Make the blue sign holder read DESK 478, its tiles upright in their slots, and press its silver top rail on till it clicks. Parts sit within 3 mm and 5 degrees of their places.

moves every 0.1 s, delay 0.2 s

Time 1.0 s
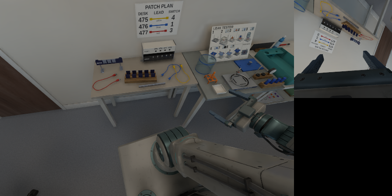C556 R581611319453537580432543440110e553531237

hold
B504500497
B515500491
B530500482
B544499473
B554498466
B559498463
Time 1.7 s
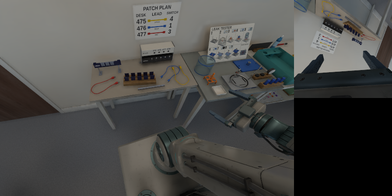C556 R581611319453537580432543440110e553531237

B560498465
B557498467
B549498470
B538499478
B525499487
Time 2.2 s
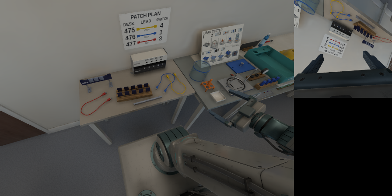C556 R581611319453537580432543440110e553530237

B511500495
hold
hold
hold
hold
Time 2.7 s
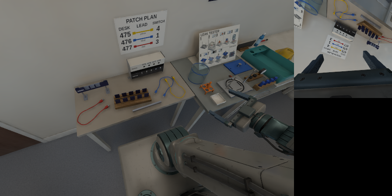C556 R581611319453537580432543440110e553531237

hold
hold
R495500508496500500500
R489499517492501499495
R484499524489502499500
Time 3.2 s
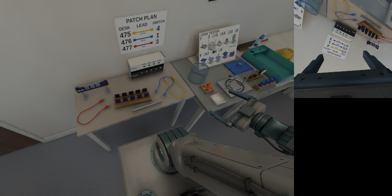C556 R580611320453539579432542439110e552529240

R482500526487502499496e470481546
R481502527484503499500e473489527
R479504526483503499500e481498500
R478503524483504499500e489502487
R475505527481505498494e490501493
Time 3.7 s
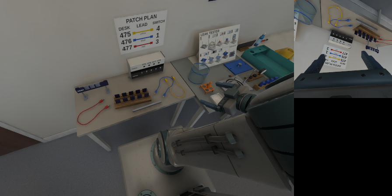C556 R571612333457559568430526433101e539522254

R469509532476507496500
R464513533472508495494
R461515531470510493500
R460518529470511492494
R458521526471512491500
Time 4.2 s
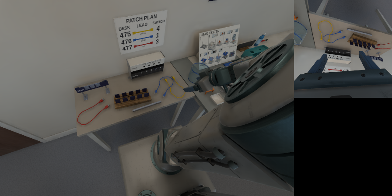C556 R554617349471588538422502437089e533520262

R457524523472513489494
R456525520473514488500
R456527518474514487493
R456528516476513486500
R457529514480511487494
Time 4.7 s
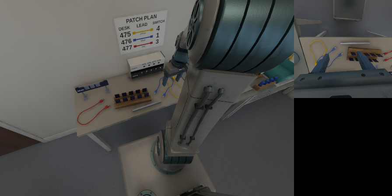C556 R532630361495600492409492459070e529521294

R460527512486508490500
R463525510491505493494e467520540
R461526512495503496500e458521531
R456530514498501499494e454524525
R454532516e455526522
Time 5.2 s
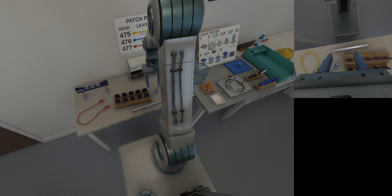C556 R510645368510594467404500472058e513533320

R454532517500500500496e457528519
R455530516e460529517
R459528514e463529513
R465524512501500501500e468526509
R470521510501500501496e474523507
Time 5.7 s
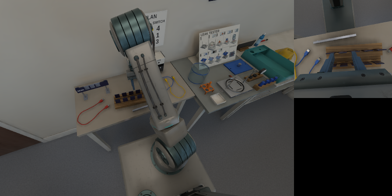C556 R486661376510594466404501473048e490548331

R476516509e480519505
R482512507e485515503
R490507504e491509502
R497503501
hold
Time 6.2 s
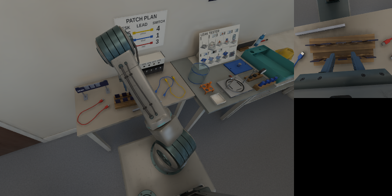C556 R474669380510594467404500473044e480558333

hold
R494499492502500501500
R489499483504500501500e492490482
R485500477505501501500e487490476
R485503477505501501500e487491476
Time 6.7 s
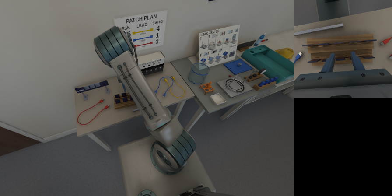C556 R472669377509595470404500473044e478556330

R488505481504500501500e489494481
R491505486e492497488
R495503493e496500494
Re499500498
hold
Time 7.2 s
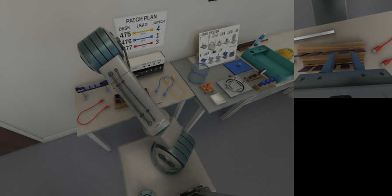C556 R466671368507597475404500473044e474553321

hold
R501508497e493505499
R502515495e487510498
R501516496e487511498
R501512498501500500484e491509499
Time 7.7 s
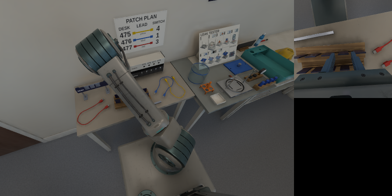C556 R466674367507596475404500473044e471555321

R501507500e495505500
R500502500
hold
R500500500
R500492500e498498494
R500481500500499501500e497494487
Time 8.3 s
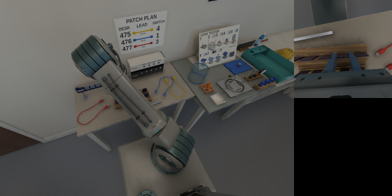C556 R467677367507597475404500473033e468557321

R499472500500493503500
R498468501501485504500
R495466503502476506500
R492467503503469508500
R488470504504466508500
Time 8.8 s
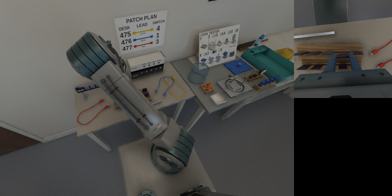C556 R466665367506597478409496459033e472549314

R484474505504466508500
R479479506504466507500
R477483507504466506500
R476488507504466506500
R475491507504466505500
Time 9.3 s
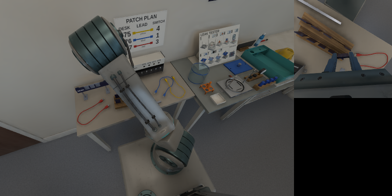C556 R457651370503599488452491413033e479541309

R474494508505466504500
R474496508505466504500
R474498508505466504500
R474499508506465503500
R474500507506465502500
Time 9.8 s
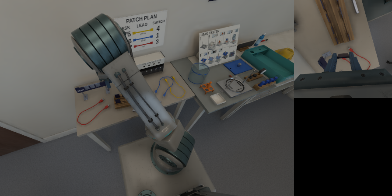C556 R444647374500600497515497401033e480542311

R475501507506466501500
R474500508507466500500
R473500508507466499500
R473500507507466499500
R473500508507466499500
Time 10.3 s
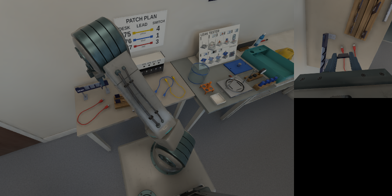C556 R429647378497600507572507431033e477545314

R472499508507466498500
R471500508507466496500
R470500509508466496500
R469500509508467496500
R470501508507470496500
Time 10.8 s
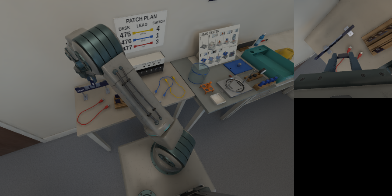C556 R414647382494598517599508489033e473550317

R472504508506474496500
R476507507504483497500
R480509505502492498500
R488511503501497500500
R495511501
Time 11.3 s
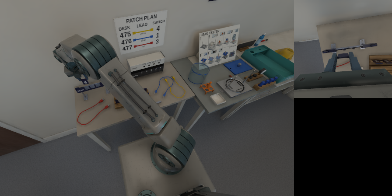C556 R399649386491597523594500533033e466560321

R500507500
hold
hold
hold
hold
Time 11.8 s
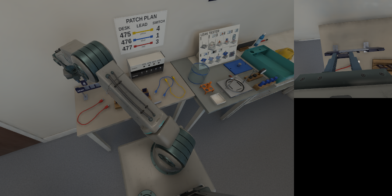C556 R397653387491597524594500535033e465562322

R500500500
R500502500500499500500
R500504501499499499500
R500506501499499500500
R500506501499499500500
R501506500
R501506500
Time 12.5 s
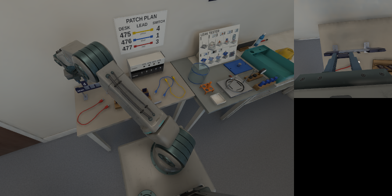C556 R397655387491597523593500536033e465563323

R500506500
R500505500
R500505500
R500505500
R500506500
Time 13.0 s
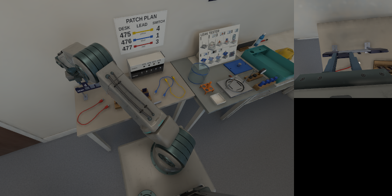C556 R397658387491597522593500536033e464564324

R500506500
R501506500
R501506500
R500506500
R500505500
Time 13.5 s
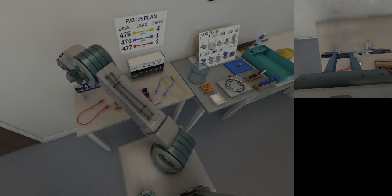C556 R397661387491597522593500536033e464566324

R500505500
R500505500
R500506500
R500505500
hold
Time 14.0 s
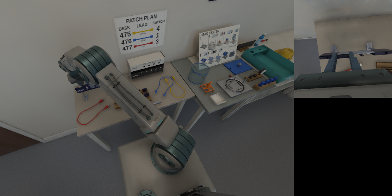C556 R397664387491597522593500536033e463567324

hold
hold
R501500500500500500511
hold
hold
hold
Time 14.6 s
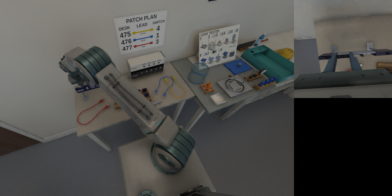C556 R397665387491597522593500536044e463568325

R501496499
R503488496
R508483494500502500500
R516483495499506501500
R524489497497513502500
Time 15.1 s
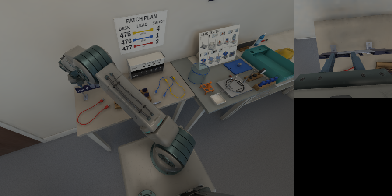C556 R398662386491597523593500536044e465564323

R530495501494522504500
R533500502493528504500
R533503503493532504500
R533503502492534504500
R532503502492535503500
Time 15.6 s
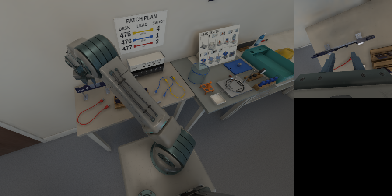C556 R412659386493598517600507501044e471556322

R531503503493535502500
R529503502493534502500
R529503501493534501500
R529503502493535500500
R528503502494535500500
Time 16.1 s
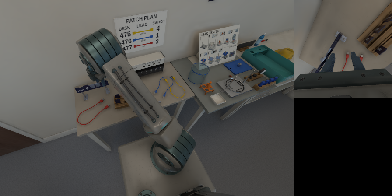C556 R429660387496600508579508439044e475553323

R528502502494535499500
R528502502494534498500
R528503501494534497500
R528503501495535497500
R528503502495535496500
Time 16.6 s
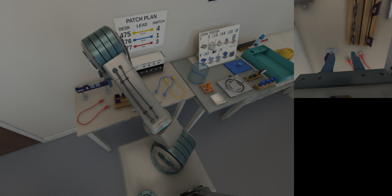C556 R444662388499600498525498403044e476553324

R528503502495535496500
R528503502496534495500
R529502502496534494500
R530503502496534494500
R531504502496535493500
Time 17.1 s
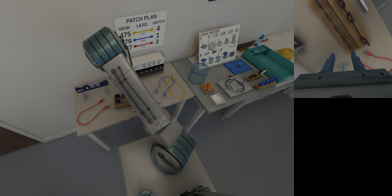C556 R459663389503599489461490409044e475555326

R533505502496535492500
R533506502496533492500
R533509502497531492500
R530511502498526492500
R526514500498518494500
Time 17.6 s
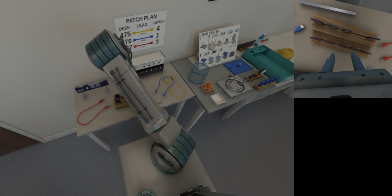C556 R477666390505598479413494451044e475559330

R520516500499510497500
R512516500500504499500
R504512499
R501506499
hold
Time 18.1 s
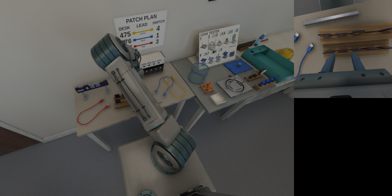C556 R487674390507597475404500474044e475564335

R500500500
hold
hold
R500506498
R501512496
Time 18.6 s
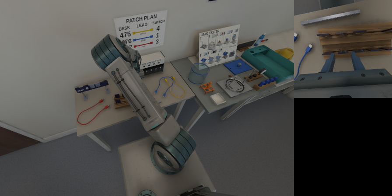C556 R487675390507597475404500473044e475564335

R501515496
R501514497
R500512498
R500508499500500500483
R500504500
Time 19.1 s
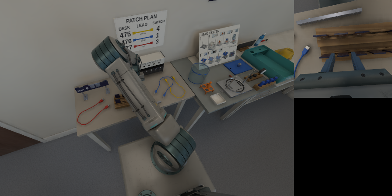C556 R487681388507597475404500473044e474567336

hold
hold
R500499500
R500491500
R500480500500499500500
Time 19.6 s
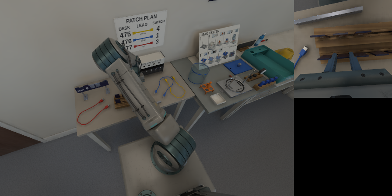C556 R487682388507597475404500473033e474568337

R500471500501493502500
R498467500501485504500
R495465501502476507500
R492466502502469508500
R488468502503466508500
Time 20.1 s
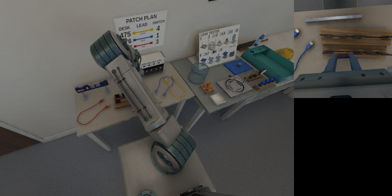C556 R486668388506598479412495453033e478557331

R484472502504466508500
R481476501504466507500
R479480502504466506500
R476484503504466506500
R474488502504466505500
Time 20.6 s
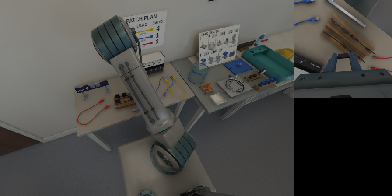C556 R477653389503599488458491410033e485546324

R474491502505466504500
R473493503506465504500
R473496503505465504500
R472498502505465503500
R472499502506466502500
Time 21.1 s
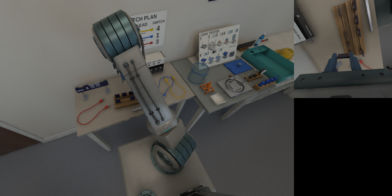C556 R463649391499600498522498403033e487543321

R472499502507466501500
R472500503507465500500
R472500502506465499500
R472500502506466499500
R471500502507466499500
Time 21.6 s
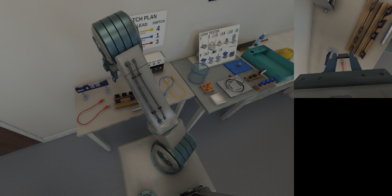C556 R448648392496600508577508437033e486544321

R470500502507466498500
R468500503508466497500
R468500502508466496500
R467500502508467495500
R468501502507470495500
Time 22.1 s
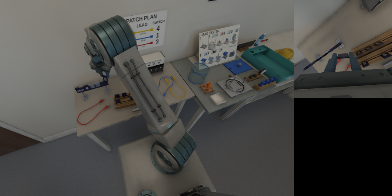C556 R431648393493598518600508497033e482547322

R469503502506474496500
R474506502504483497500
R479509501503492499500
R487512500501497500500
R495512500
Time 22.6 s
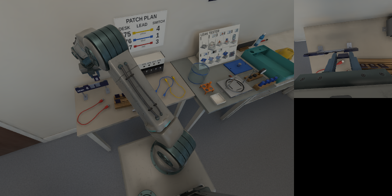C556 R416651394491597524593500536033e476553324

R500507501
hold
hold
hold
R500501500
R500503500
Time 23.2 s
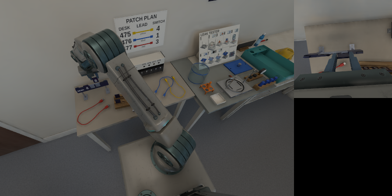C556 R415654394491597524593500536033e474555325

R500505499499499500500
R500506499
R500506500
R500505500
R500505500
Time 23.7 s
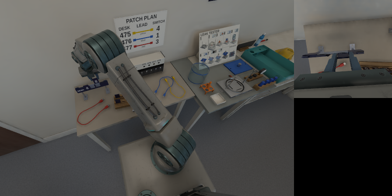C556 R415657394491597523593500537033e474556326

R501505500
R501506500
R500506500
R500506500
R500505500
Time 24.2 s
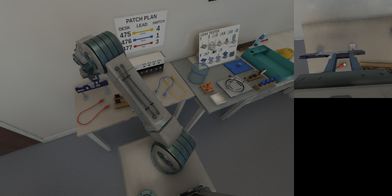C556 R415660394490597523593500537033e473558327

R500506500
R500506500
R500506500
R500505500
R500505500
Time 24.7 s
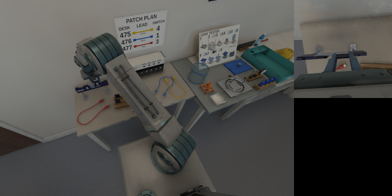C556 R415663394491597523593500537033e472559327

R500505500
R501506500
R501505500
hold
hold
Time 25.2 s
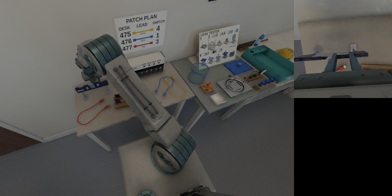C556 R415666394490597523593500537033e472560328

hold
R500500500500500500511
hold
hold
hold
R501496498
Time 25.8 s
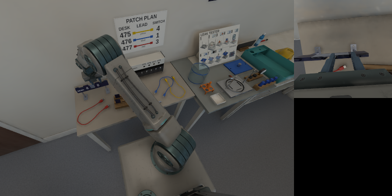C556 R415666394490597523593500537044e472560328

R504488495
R509482493499503501500
R517482493498508501500
R525488493496515502500
R530495494494523504500
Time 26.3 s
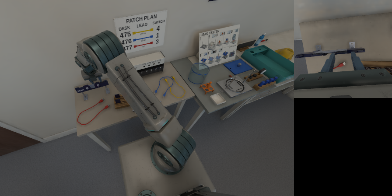C556 R419660392491597522595502532044e475555325

R533499495493530505500
R533501496492533504500
R532502496492534503500
R531502496493534503500
R530502496493534502500
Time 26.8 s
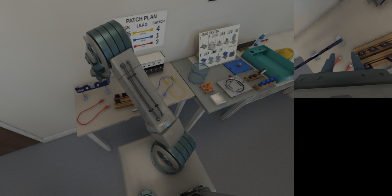C556 R436659389493599514597510478044e481548323

R529501496493535502500
R528501496493535501500
R528501496493534500500
R528501496493534499500
R527501497494534499500
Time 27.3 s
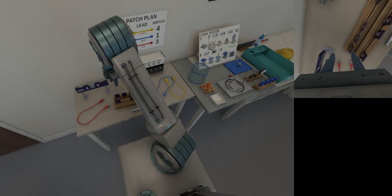C556 R451660387497600505563506423044e483546322

R527501496494534498500
R527502496494535498500
R527502496495535497500
R528501496495534496500
R528501496495534495500
